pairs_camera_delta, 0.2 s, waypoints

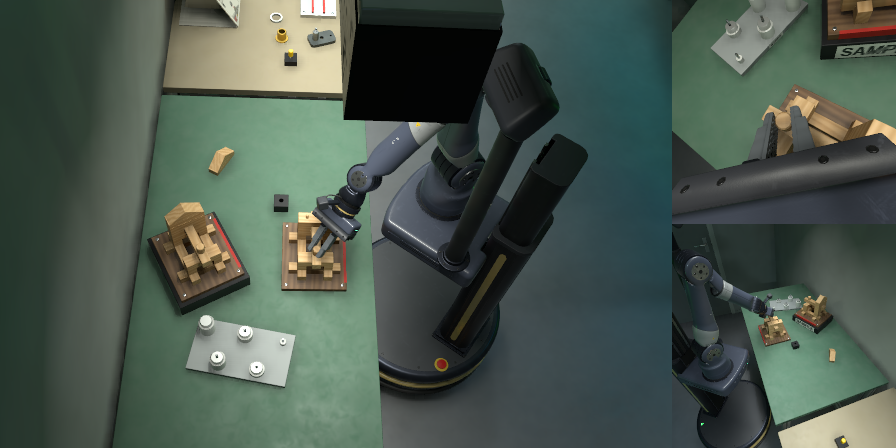R -48 63 1694, -52 77 37, -72 -62 31, 18. Base. Camera 1620, 8 -51 -86

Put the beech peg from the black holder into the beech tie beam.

position x=+0 y=+1 z=+1 rotation rx=+0.1 ry=+0.1 rz=+0.0 grip=+16 | base forward=+0 left=+0 turn_left=+0.0
